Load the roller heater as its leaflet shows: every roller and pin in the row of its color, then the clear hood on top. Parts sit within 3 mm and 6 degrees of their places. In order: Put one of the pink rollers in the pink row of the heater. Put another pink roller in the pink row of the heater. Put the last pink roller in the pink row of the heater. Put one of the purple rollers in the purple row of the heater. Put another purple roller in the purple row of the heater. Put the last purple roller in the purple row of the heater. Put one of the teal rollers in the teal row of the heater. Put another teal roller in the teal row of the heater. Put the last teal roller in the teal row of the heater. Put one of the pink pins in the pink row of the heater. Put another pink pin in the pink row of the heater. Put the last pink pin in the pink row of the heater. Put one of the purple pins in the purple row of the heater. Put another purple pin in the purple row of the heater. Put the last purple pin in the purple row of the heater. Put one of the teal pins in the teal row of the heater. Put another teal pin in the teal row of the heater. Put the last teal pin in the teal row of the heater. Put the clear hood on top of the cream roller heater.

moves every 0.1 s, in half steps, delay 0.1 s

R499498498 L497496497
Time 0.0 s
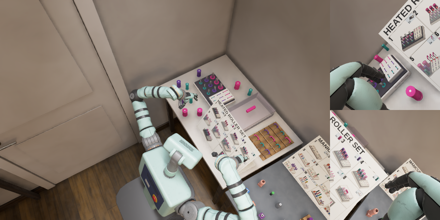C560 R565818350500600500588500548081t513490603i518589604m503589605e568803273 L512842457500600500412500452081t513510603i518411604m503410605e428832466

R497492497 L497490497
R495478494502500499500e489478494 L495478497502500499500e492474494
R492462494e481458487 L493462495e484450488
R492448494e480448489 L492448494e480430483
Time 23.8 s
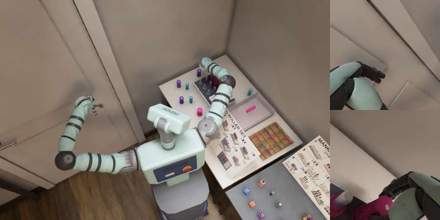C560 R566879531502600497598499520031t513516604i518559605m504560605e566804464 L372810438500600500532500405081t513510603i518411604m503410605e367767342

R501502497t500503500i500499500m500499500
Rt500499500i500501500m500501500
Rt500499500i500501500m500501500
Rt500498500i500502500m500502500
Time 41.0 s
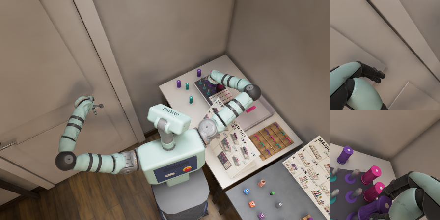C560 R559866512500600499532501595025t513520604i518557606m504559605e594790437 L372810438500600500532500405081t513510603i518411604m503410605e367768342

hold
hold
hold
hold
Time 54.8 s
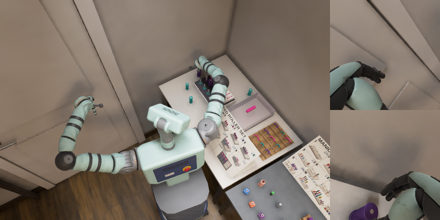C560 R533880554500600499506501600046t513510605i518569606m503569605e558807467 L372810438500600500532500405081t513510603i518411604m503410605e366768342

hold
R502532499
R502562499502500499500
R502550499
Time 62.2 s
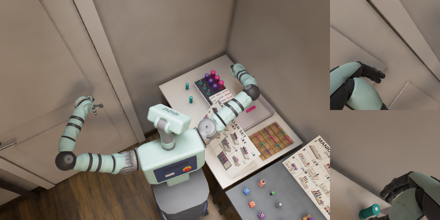C560 R619872508500600500599500511040t513513605i518565605m503565605e594794439 L372810438500600500532500405081t513510603i518411604m503410605e367768342

R518546491500526500500
R499530498502514499500
R496508498
hold
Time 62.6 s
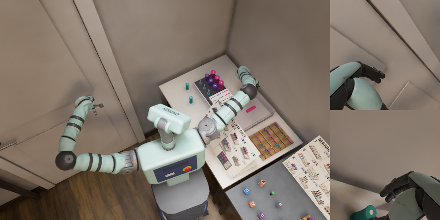C560 R623880507500600500600500494040t513513605i518565605m503565605e591798444 L372810438500600500532500405081t513510603i518411604m503410605e367768342

hold
R501530497
R499560498
R500548500
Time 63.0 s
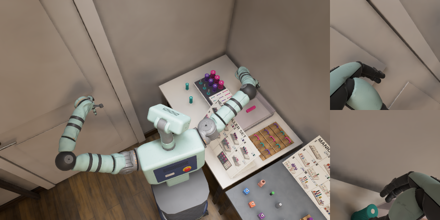C560 R623885506500600500600500494040t513513605i518565605m503565605e590801446 L372810438500600500532500405081t513510603i518411604m503410605e367768342

R500520500
R498502497
hold
hold
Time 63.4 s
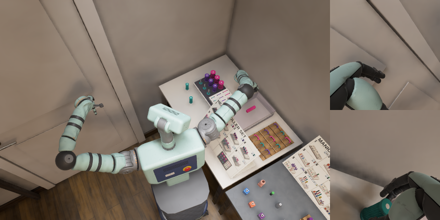C560 R623890507500600500600500494040t513513605i518565605m503565605e589803447 L372810438500600500532500405081t513510603i518411604m503410605e367768342

Rt500504500i500497500m500497500
Rt500506500i500495500m500495500
Rt500506500i500495500m500495500
Rt500505500i500494500m500495500
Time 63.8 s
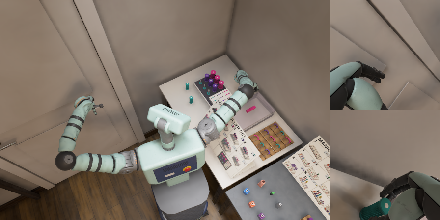C560 R623890506500600500600500494032t513517605i518562605m503562605e589803447 L372810438500600500532500405081t513510603i518411604m503410605e367768342

Rt500505500i500494500m500495500
Rt500505500i500494500m500495500
Rt500505500i500494500m500495500
Rt500505500i500494500m500495500
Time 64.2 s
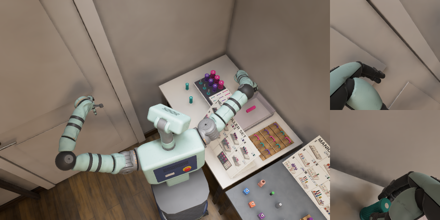C560 R623890506500600500600500494021t513522605i518555606m503556605e589803447 L372810438500600500532500405081t513510603i518411604m503410605e367768342

Rt500501499i500498499m500499499
Rt500507498i499496498m500498499
Rt501512496i499493497m501497498
Rt501515495i499491497m501496498
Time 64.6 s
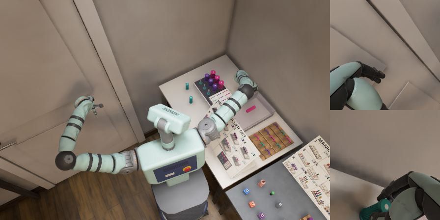C560 R623890506500600500600500494019t513523605i518553605m503555605e589803447 L372810438500600500532500405081t513510603i518411604m503410605e367768342

Rt501514496
R493492497500504500500
R466470498500524500500m500495499
R435446498500544500500
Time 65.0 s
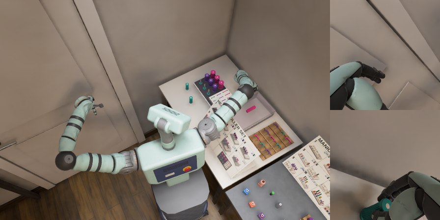C560 R622889506500600500600500490017t513524604i518553605m504555605e589802448 L372810438500600500532500405081t513510603i518411604m503410605e367768342

R421434498500554500500
R418432497500558500500
R418432497498558501500
R418434497498558501500e466490528
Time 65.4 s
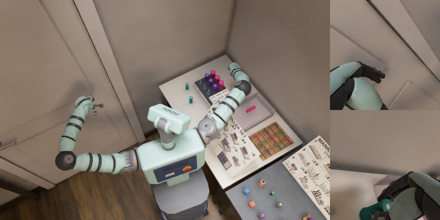C560 R605876506500600501588500452017t513524604i517553605m503555605e583796452 L372810438500600500532500405081t513510603i518411604m503410605e367768342

R418436497498558501500
R416440498498558501500
R413440498498558501500
R411444497498558501500
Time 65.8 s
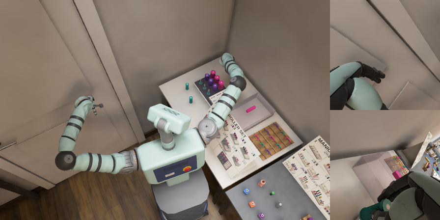C560 R588863506500600500560500420017t513525604i517553605m503555606e575793456 L372810438500600500532500405081t513510603i518411604m503410605e367768342

R406464497498558501500
R402486498498558501500
R399496497498558501500
R401500496499558503500
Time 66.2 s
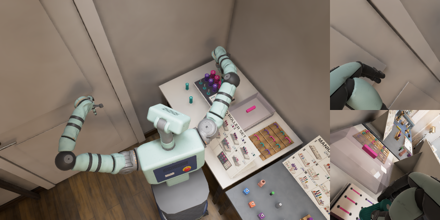C560 R567857507501600500521500402017t513525604i517552605m503555606e568794461 L371810438500600500532500405081t513510603i518411604m503410605e367768342

R414514495501558502500
R434526497500556500500t500512497m500494498
R463536497499546503500
R488538496499532503500
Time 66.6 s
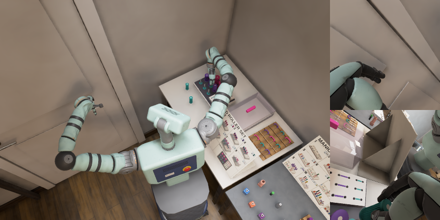C560 R550861506501600500479500402017t513525604i517552605m503555606e568800462 L371810438500600500532500405081t513510603i518411604m503410605e367768342

R498524497501518502500
R501506497501506502500
hold
hold
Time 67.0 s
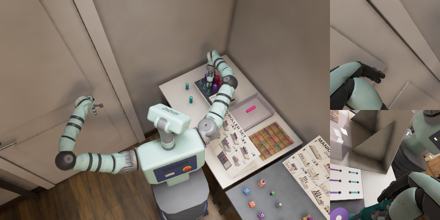C560 R549866506500600500469500405017t513524604i517552605m503555605e569802462 L372810438500600500532500405081t513510603i518411604m503410605e367768342

R504500495501500506500i500494498m501494497
R507506493505500511500
R506510494504500510500
R502516496
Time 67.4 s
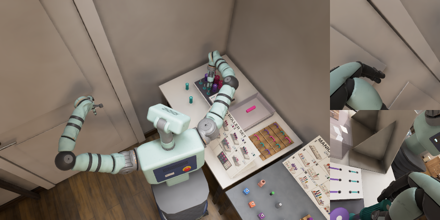C560 R550867506495600502469500405017t513524604i518552605m503555605e572803461 L371810438500600500532500405081t513510603i518411604m503410605e367768342

R501526497
R498536497
R498542497
R501542497
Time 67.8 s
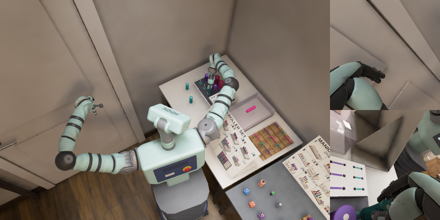C560 R550874506494600501469499405017t513524604i518552605m503555605e571808462 L371810438500600500532500405081t513510603i518411604m503410605e367768342

R501528497
R499514498t500510497i500496499m500496498
Rt500503500i500499500m500498500
Rt500499500i500501500m500501500
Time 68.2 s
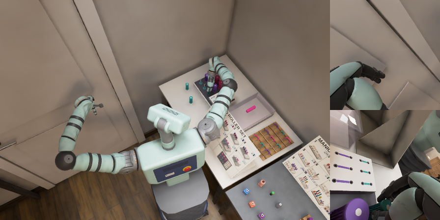C560 R550880506494600501469499405017t513524604i518552605m503555605e570811462 L372810438500600500532500405081t513510603i518411604m503410605e367768342

R501496497t500499500i500501500m500501500
Rt500498500i500502500m500502500
Rt500498500i500502500m500502500
Rt500494500i500507500m500505500
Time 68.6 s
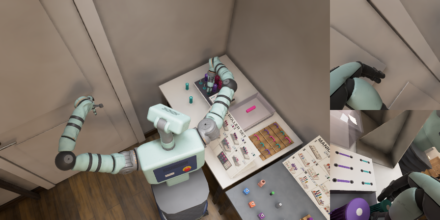C560 R550880506494600501469500405022t513522605i518554605m503558605e570811462 L372810438500600500532500405081t513510603i518411604m503410605e367768342

Rt500495500
Ri500506500
hold
hold
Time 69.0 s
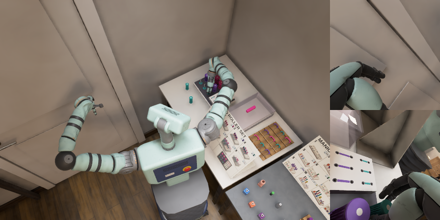C560 R550880506494600502469500405032t513517605i518561605m503562605e570811462 L372810438500600500532500405081t513510603i518411604m503410605e367768342

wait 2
R501450497499508498500
R492410495499516498500t500498500i500503500m500502500
R459428483499524498500t500497500i500504500m500503500
R423468471498530497500t500497500e512480490
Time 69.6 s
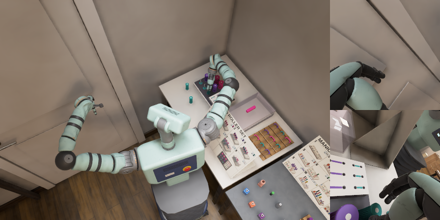C560 R548869505495600502461500408034t512516605i518563605m503563605e574804460 L372810438500600500532500405081t513510603i518411604m503410605e367768342

R405496465498534497500
R400514466496536498500
R403532466496536498500
R412546468497534499500
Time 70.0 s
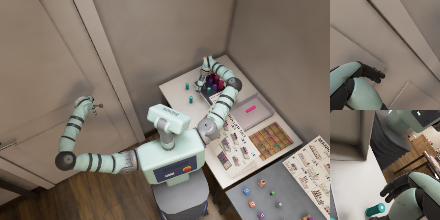C560 R528870498499600501439500421039t512514605i518565605m503565605e575805459 L371810438500600500532500405081t513510603i518411604m503410605e367768342

R437546476500528500500
R466538484500520500500
R485522491
hold
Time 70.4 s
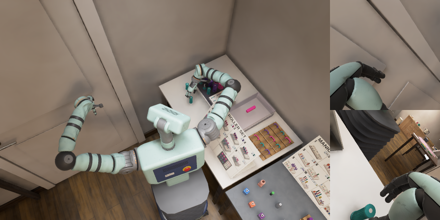C560 R517879494501600500426500433039t512514605i518565605m503565605e574809460 L371810438500600500532500405081t513510603i518411604m503410605e366768342

hold
hold
hold
R502532499
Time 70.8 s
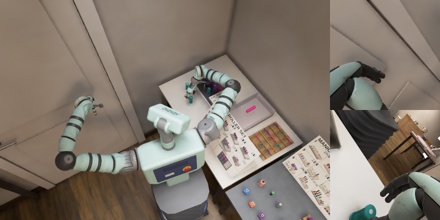C560 R516880494500600500426500433039t512514605i518565605m503565605e575809460 L371810438500600500532500405081t513510603i518411604m503410605e366768342

R503562498
R502550499
R502520499
R501504497
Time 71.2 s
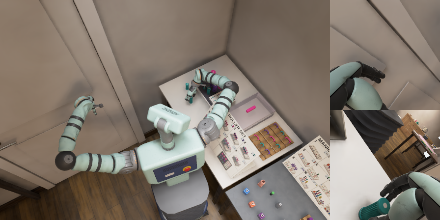C560 R517890494500600500426500433039t512514605i518565605m503565605e573815461 L371810438500600500532500405081t513510603i518411604m503410605e367768342

hold
hold
Rt500504500i500497500m500497500
Rt500506500i500495500m500495500
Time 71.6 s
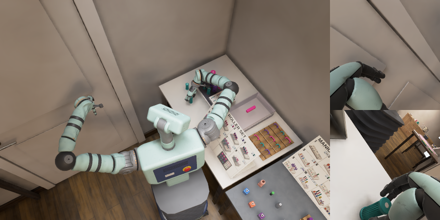C560 R517890494500600500426500433038t512514605i518565605m503564605e573815461 L371810438500600500532500405081t513510603i518411604m503410605e366768342

Rt500506500
Rt500505500i500496500m500495500
Rt500505500i500496500m500495500
Rt500504500i500496500m500495500
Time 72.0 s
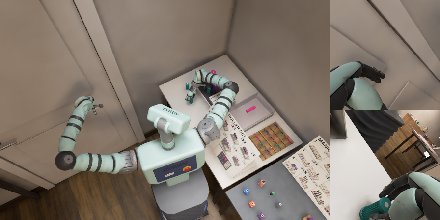C560 R517890494500600500426500433025t513521605i518559605m503558605e573815461 L371810438500600500532500405081t513510603i518411604m503410605e367768342

Rt500505500i500496500m500495500
Rt500504500i500496500m500495500
Rt500499500i500496501m501500500
Rt500502499i499500500m501498499
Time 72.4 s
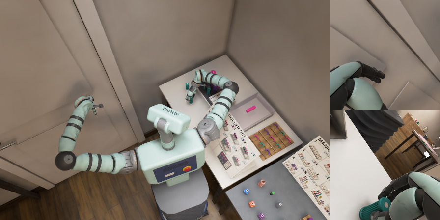C560 R517890494500600500426500433020t513523605i518555606m503555606e573815461 L371810438500600500532500405081t513510603i518411604m503410605e366768342

Rt500508498i499498499m500497499
Rt501514496i499496498m500495498
Rt501516496i500492498m500494498
R504490502500504500500i500492498
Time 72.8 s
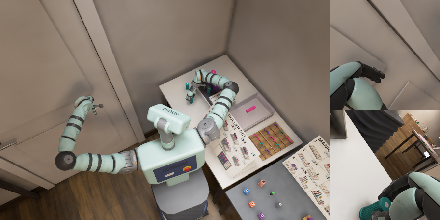C560 R517890494500600500426500433018t513525604i518555605m503555606e573815461 L371810438500600500532500405081t513510603i518411604m503410605e367768342

R524458520500520500500t500509497i500495498m500495498
R546422540500538500500
R558406546500546500500
R559404548500546500500t501511497i499494499
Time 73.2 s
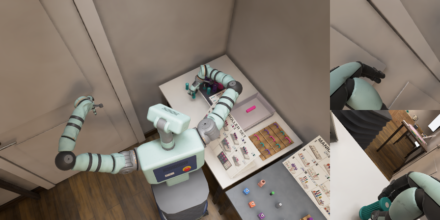C560 R525876502500600500412500453018t513524604i518555604m503555605e579808457 L371810438500600500532500405081t513510603i518411604m503410605e366768342

R557404549500546500500t501513497m501495498
R557414549500546500500t501514496i500493498m501494498
R559448553500546500500t500512497i500494498m501495498
R557488549500544500500t501513497i500493498m500494498
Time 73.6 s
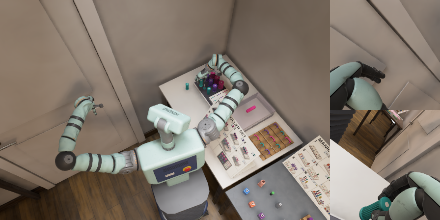C560 R538860513500600500401500486018t513525604i518555605m503555605e584802452 L371810438500600500532500405081t513510603i518411604m503410605e367768342

R535522530500534500500t501513496i499493498
R513540509502524499500
R502528499502512499500t500511496i499494498
Rt500512496i500493498m501494498
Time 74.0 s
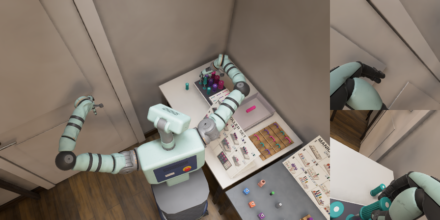C560 R543866518500600499400500506018t513525604i517555605m503555605e585805451 L372810438500600500532500405081t513510603i518411604m503410605e366768342

R498498497t500511497
Rt500509498i500495499m501495499
hold
hold
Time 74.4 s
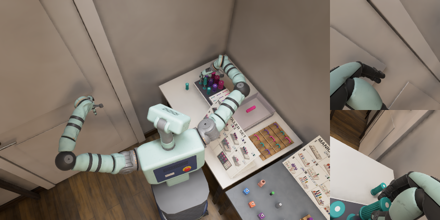C560 R543866518500600500400500506018t513524604i518555605m503555606e585805451 L372810438500600500532500405081t513510603i518411604m503410605e366768342

R501500497506500501500
R501506494509500499500
R501510494506500499500
R501514497
